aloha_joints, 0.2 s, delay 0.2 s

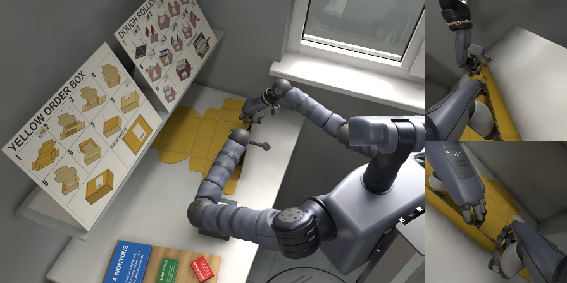R joints 53 11 -34 62 51 -72 -29, 672 -70 35, 1 0 -100, 61 79 0, 0, tips 17 34 103, 20 54 102, 6 44 71, -10 40 62, -21 39 56. L joints 55 26 -66 92 45 -61 13, 586 34 14, 10 6 -99, -71 70 -2, 96, tips 15 12 122, 21 -106 124, 5 -108 125, -13 -107 122, -28 -104 102. Torso joints 695. Base. Camera -261 660 1286, 56 -33 -76, -51 -86 0
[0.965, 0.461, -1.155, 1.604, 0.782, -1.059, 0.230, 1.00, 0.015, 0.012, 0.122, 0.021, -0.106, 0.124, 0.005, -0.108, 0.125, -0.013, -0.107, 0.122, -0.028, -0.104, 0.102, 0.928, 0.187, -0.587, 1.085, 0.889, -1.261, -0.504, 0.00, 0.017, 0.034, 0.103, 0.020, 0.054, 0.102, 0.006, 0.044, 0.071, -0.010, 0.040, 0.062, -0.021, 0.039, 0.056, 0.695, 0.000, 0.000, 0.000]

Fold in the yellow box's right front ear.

[0.950, 0.448, -1.173, 1.558, 0.796, -1.048, 0.210, 0.93, 0.023, 0.009, 0.123, 0.021, -0.106, 0.124, 0.006, -0.106, 0.126, -0.013, -0.107, 0.122, -0.028, -0.104, 0.102, 0.936, 0.180, -0.589, 1.077, 0.889, -1.263, -0.501, 0.00, 0.020, 0.052, 0.096, 0.021, 0.043, 0.100, 0.006, 0.044, 0.066, -0.010, 0.040, 0.058, -0.021, 0.039, 0.053, 0.694, 0.000, 0.000, 0.000]
